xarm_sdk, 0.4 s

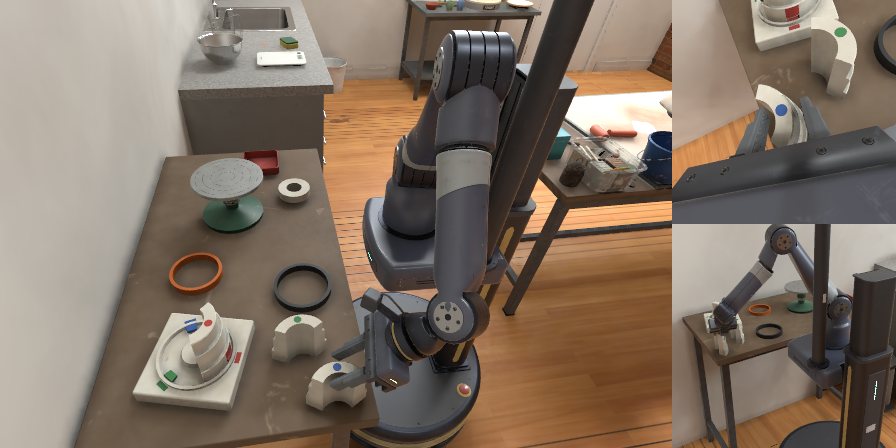R 295 418 94, 70 -11 -71, -15 -99 0, 42. Base. Camera 357 750 700, -11 -75 -65, -99 12 3
arm.set_servo_cartesian([295.4, 418.3, 94.3, 179.7, -45.0, -8.6])
arm.set_gripper_position(323)
base.move(0.0, 0.0, 0.0)

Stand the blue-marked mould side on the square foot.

arm.set_servo_cartesian([295.4, 418.7, 93.9, 179.6, -45.1, -8.5])
arm.set_gripper_position(0)
